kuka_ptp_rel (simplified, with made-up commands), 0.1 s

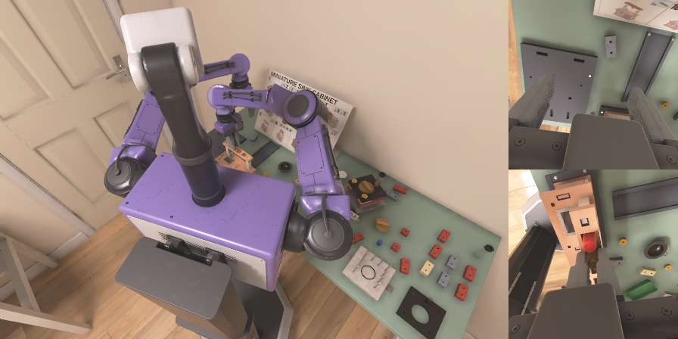R joints 115 -16 64 68 -24 -95 36, 433 130 168, -6 -13 -99, 90 -43 0, 14. L joints 109 15 51 53 -27 -91 28, 653 176 165, 1 0 -100, -42 -91 0, 94. Torso joints 801. Base. Camera -181 -202 865, 58 24 -78, 33 -94 -5

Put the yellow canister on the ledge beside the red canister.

R: GRIP(23.8)
